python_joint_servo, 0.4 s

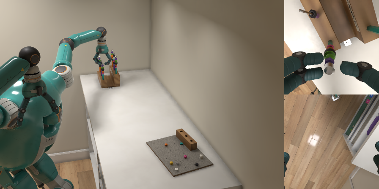R joints 169 100 -91 121 140 -115 4, 278 -284 1166, -1 0 -100, 47 88 0, 126, tips 0 -75 146, 12 74 147, -12 74 147. L joints 112 142 -102 57 -74 93 -60, 69 798 968, 0 0 -100, 100 5 0, 22, tips 0 20 129, 12 -19 131, -12 -19 130. Torso joints 394. Base. Camera 971 -1208 1772, -26 86 -43, 96 29 0
right.servo_j([2.955, 1.743, -1.586, 2.118, 2.439, -2.014, 0.067])
right.gripper.move(0.126)
right.move_thumb(0.000, -0.075, 0.146)
right.move_index(0.012, 0.074, 0.147)
right.move_middle(-0.012, 0.074, 0.147)
left.servo_j([1.963, 2.486, -1.779, 0.988, -1.295, 1.631, -1.041])
left.gripper.move(0.022)
left.move_thumb(0.000, 0.020, 0.129)
left.move_index(0.012, -0.019, 0.131)
left.move_middle(-0.012, -0.019, 0.130)
torso.move(0.394)
base.move(0.000, 0.000, 0.000)

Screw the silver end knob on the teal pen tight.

right.servo_j([2.954, 1.743, -1.586, 2.119, 2.439, -2.013, 0.067])
left.servo_j([1.930, 2.469, -1.796, 0.964, -1.258, 1.613, -0.165])
left.move_index(0.012, -0.019, 0.130)
